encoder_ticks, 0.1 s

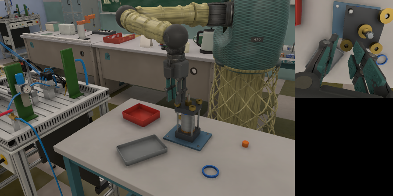R joints 98 61 81 103 -86 -87 73, 733 -373 200, -1 0 -100, 53 85 0, 31. Torso joints 672. Base. Camera 1600 -281 607, -88 -21 -43, -21 98 -5
3163,2746,2969,3219,1064,1053,2883,31,672,0,0,2048

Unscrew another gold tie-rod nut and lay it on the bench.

3159,2745,2973,3220,1063,1054,3170,31,673,0,0,2048
